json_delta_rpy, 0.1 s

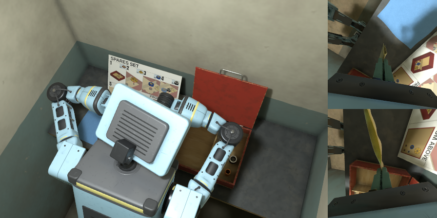R 416 -12 197, 0 1 -100, 90 43 0, 2. L 333 165 197, 0 0 -100, 90 43 0, 2. Base. Camera -157 -347 1591, 40 24 -88, 38 -92 -8

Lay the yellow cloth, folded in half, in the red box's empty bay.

{"right": {"position": {"x": 7.7, "y": 1.1, "z": 0.4}, "rotation": {"roll": -0.2, "pitch": -0.2, "yaw": 3.9}}, "left": {"position": {"x": -2.5, "y": -6.1, "z": 1.0}, "rotation": {"roll": 0.0, "pitch": 0.0, "yaw": 3.8}, "grip": 0.01}}
